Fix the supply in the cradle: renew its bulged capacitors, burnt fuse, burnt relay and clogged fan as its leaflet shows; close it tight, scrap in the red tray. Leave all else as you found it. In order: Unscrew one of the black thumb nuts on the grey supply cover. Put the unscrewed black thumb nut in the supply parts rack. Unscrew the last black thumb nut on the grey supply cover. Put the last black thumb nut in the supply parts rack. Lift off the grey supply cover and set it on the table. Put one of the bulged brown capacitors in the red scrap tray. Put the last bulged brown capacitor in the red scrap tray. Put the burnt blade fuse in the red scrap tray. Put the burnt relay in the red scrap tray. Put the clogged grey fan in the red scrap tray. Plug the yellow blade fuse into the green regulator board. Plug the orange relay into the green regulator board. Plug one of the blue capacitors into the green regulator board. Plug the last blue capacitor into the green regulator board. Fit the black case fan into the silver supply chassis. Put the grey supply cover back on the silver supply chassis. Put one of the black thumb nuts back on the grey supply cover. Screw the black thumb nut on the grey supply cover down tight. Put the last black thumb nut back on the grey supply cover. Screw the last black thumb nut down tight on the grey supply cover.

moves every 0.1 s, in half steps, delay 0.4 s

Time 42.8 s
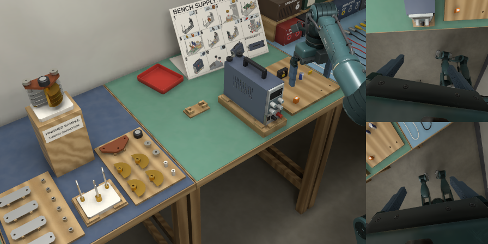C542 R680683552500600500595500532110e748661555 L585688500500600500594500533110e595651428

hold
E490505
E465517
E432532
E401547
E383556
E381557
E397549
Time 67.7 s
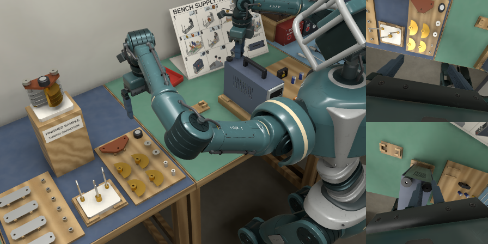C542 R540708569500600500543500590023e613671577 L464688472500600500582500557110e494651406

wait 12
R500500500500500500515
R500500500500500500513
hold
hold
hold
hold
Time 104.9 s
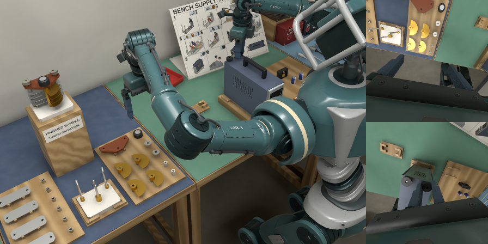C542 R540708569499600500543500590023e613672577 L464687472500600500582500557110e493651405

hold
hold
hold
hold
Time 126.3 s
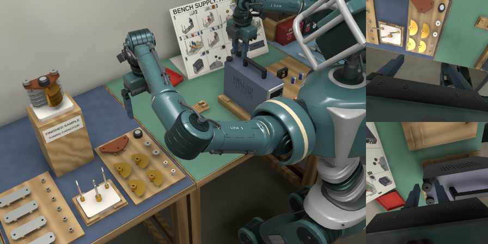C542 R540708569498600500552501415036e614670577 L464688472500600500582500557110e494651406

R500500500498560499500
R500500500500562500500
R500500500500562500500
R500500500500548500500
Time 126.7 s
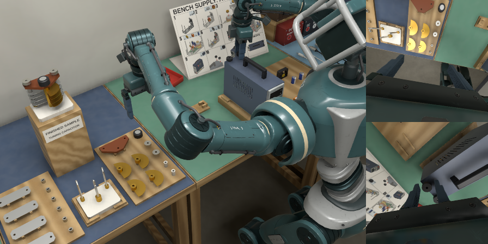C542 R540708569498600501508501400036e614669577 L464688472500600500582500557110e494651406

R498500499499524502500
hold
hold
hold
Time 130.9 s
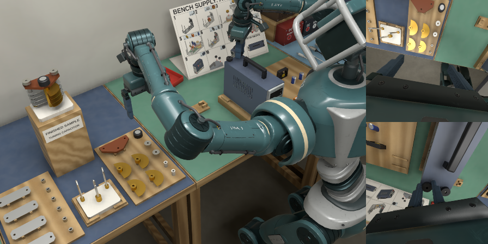C542 R540708569498600501463500407023e614668576 L464688472500600500582500557110e494651406

R500500500500470500500
R500500500500470500500
R500500500502470501500
R500500500502470501500
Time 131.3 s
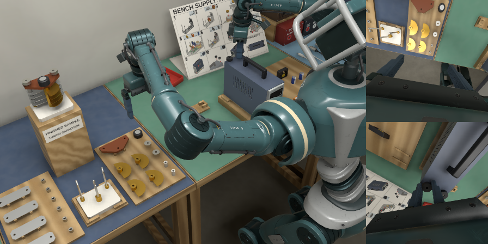C542 R540708569498600500486500401023e614669577 L464688472500600500582500557110e494651406

R500500500501470498500
R500500500501470498500
R500500500500470500500
R500500500500470500500
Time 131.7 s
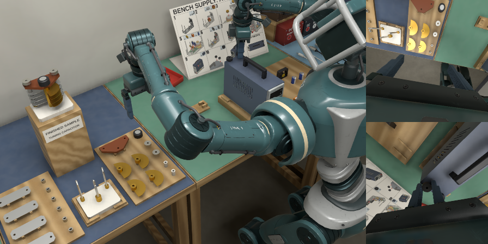C542 R540708569498600500509501400023e614669577 L464688472500600500582500557110e494651406

R500500500500470500500
R500500500500470500500
R500500500502470501500
R500500500502470501500
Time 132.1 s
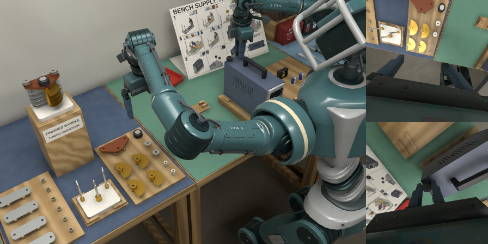C542 R540708569498600500532501405023e613670577 L464688472500600500582500557110e494651406

R500498500500476500500
R500498500500488500500
hold
hold
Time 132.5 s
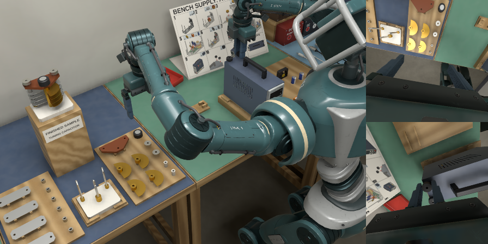C542 R540708569498600500553501415023e614670577 L464688472500600500582500557110e494651406

R500500500500486500500
R500498500500456500500
R500498500503434499500
R500498500503428499500
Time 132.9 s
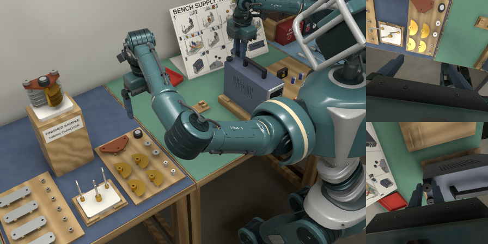C542 R540708569498600500557501418023e614670577 L464688472500600500582500557110e494651406

R500500500500428500500
R500500500500428500500
R500500500503428499500
R500500500503426499500
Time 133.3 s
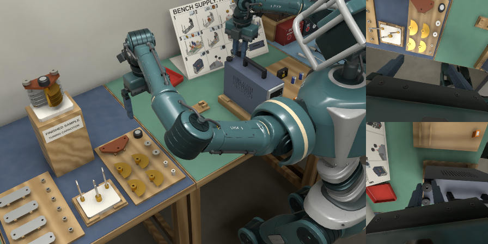C542 R540708569498600500586502449023e613671577 L464688472500600500582500557110e494651406

R500500500500426500500
R500500500500426500500
R500500500502428501500
R500500500503428499500
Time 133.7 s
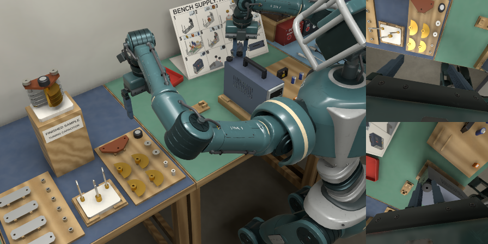C542 R540708569498600501600502502023e613672577 L464688472500600500582500557110e494651406

R500500500501426498500
R500500500501426498500
R500500500502428501500
R500500500502442501500
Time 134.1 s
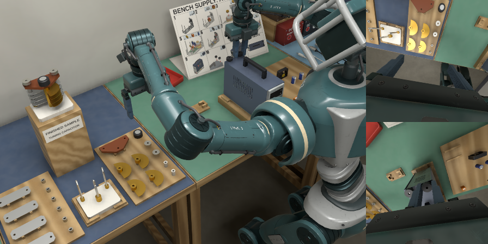C542 R540708569498600500584501555023e613673577 L464688472500600500582500557110e494651406

R500500500500470500500
hold
hold
R500500500500500500500
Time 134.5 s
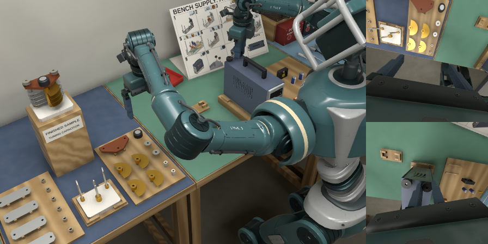C542 R540708569498600500546501589023e612674577 L464688472500600500582500557110e494651406

hold
R500498500
R500496500e503488499
hold
R500500500e497506501
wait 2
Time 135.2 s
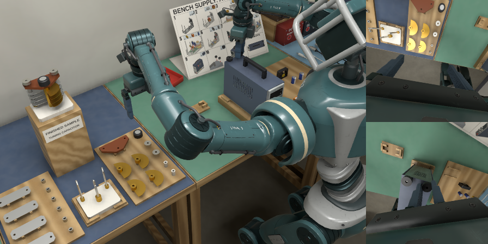C542 R540708569498600500542501591023e613674577 L464688472500600500582500557110e493651406

hold
hold
hold
hold
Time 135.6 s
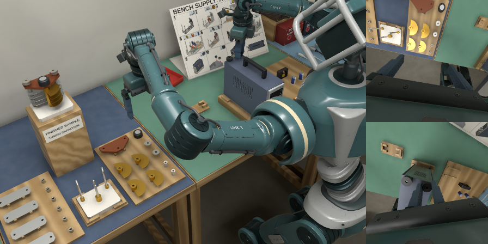C542 R540708569498600500542501591023e612674577 L464688472500600500582500557110e493651406

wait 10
R500500500500500500513
hold
hold
hold
hold
hold
hold
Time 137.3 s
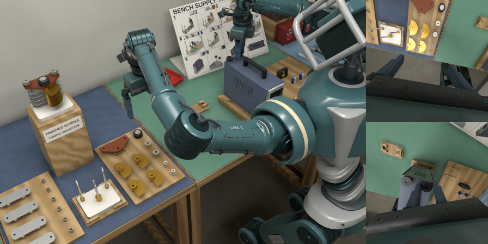C542 R540708569498600500542501591034e612674577 L464688472500600500582500557110e493651406

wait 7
R500500500500514500500
R500500500500538500500
R500500500500556500500
R500500500499560502500
R500500500497560501500
R500500500498560499500
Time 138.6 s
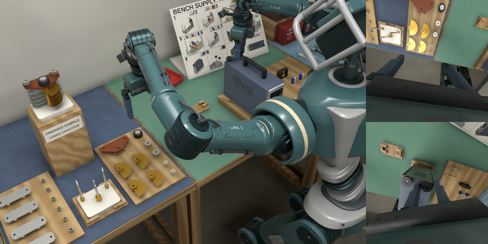C542 R540708569498600500549501587036e612674577 L464688472500600500582500557110e493651406

R500500500500562500500
R500500500499562502500
R502500501499560502500
R502500501500560500500
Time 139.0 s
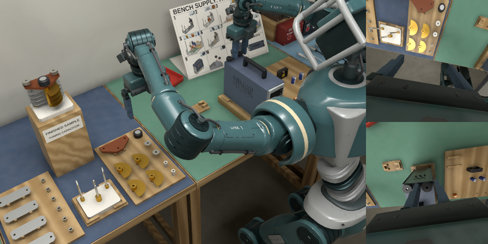C542 R540708569498600500583502556036e612674577 L464688472500600500582500557110e493651406

R500498500498560499500
R498500499498560499500
R500500500500560500500
R500500500499560502500
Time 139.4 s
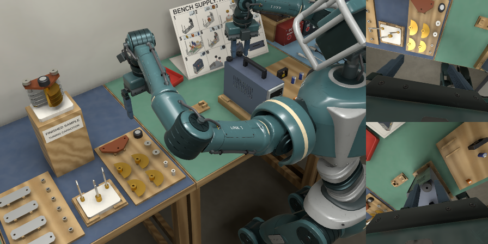C542 R540708569498600500599502513036e613673577 L464688472500600500582500557110e493651406

R500500500499562502500
R500500500498562499500
R500500500498560499500
R500500500499560502500
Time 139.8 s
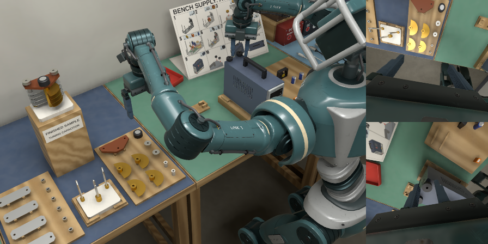C542 R540708569498600501594502467036e613672577 L464688472500600500582500557110e493651406

R500500500499560502500
R500500500500560500500
R500500500500560500500
R500500500500560500500
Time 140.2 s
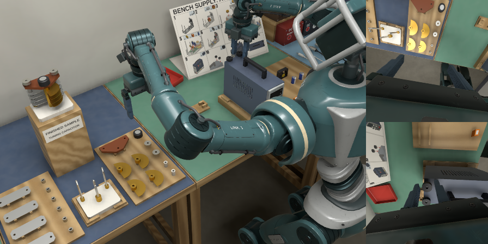C542 R540708569498600501570501428036e613672577 L464688472500600500582500557110e493651406

R500500500499560502500
R498500499497562501500
R500500500498562499500
R500500500500560500500
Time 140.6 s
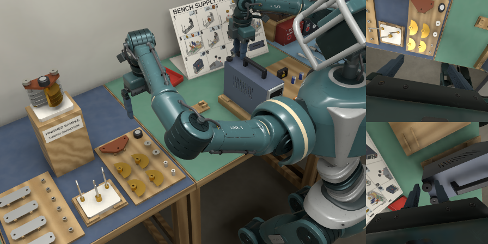C542 R540708569498600501530502405036e613671577 L464688472500600500582500557110e493651406

R500500500500560500500
R502500501500546500500
R502500501500522500500
hold
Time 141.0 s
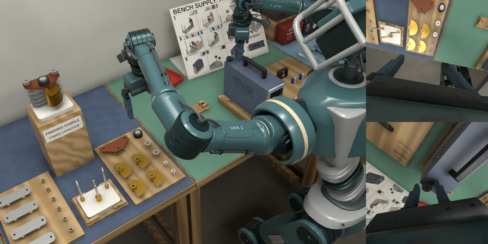C542 R540708569499600501484501401036e613670577 L464688472500600500582500557110e493651406

hold
hold
hold
hold
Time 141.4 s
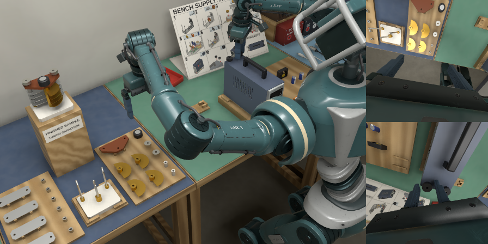C542 R540708569499600501458500409036e613669577 L464688472500600500582500557110e493651406

hold
R498500499500500500497
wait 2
R500500500500500500497
hold
R500500500500500500497
hold
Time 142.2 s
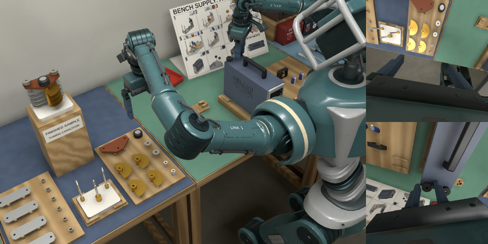C542 R540708569499600501458501409033e613669577 L464688472500600500582500557110e493651406

R500500500500500500497
hold
R500500500500500500497
hold
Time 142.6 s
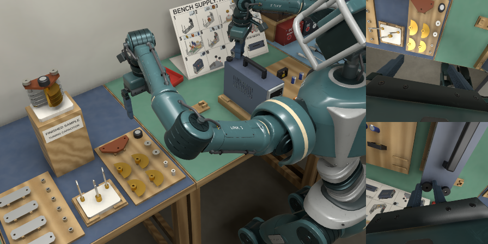C542 R540708569499600501458501409027e613669577 L464688472500600500582500557110e493651406

R500500500500500500497
hold
R500500500500500500497
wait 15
R500500500500482500500
R500500500500450500500
R500500500500430500500
R501500498500422500500
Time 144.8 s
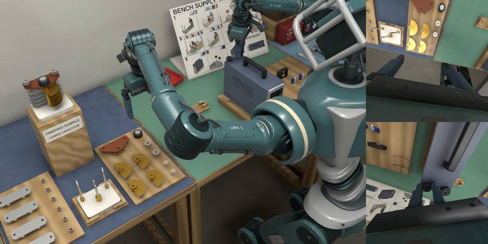C542 R540708569499600501458500409023e613669577 L464688472500600500582500557110e493651406

R501500498502422501500
R501500498503422499500
R500500500501422498500
R500500500501420498500
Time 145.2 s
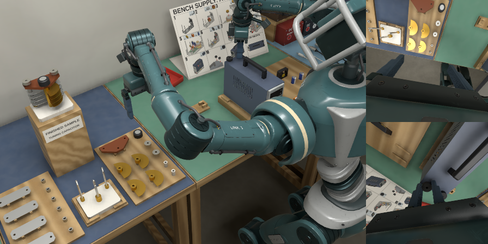C542 R540708569498600501504501400023e613671577 L464688472500600500582500557110e493651406

R500500500502420501500
R500500500502422501500
R500500500501422498500
R500500500501422498500
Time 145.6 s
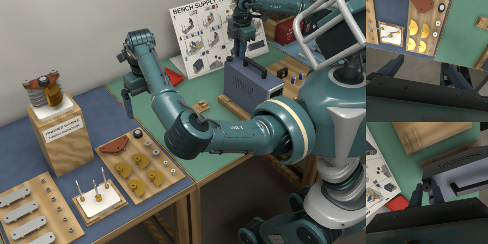C542 R540708569498600501559502420023e613672577 L464688472500600500582500557110e493651406

R500500500502422501500
R500500500502422501500
R500500500503422499500
R500500500501422498500
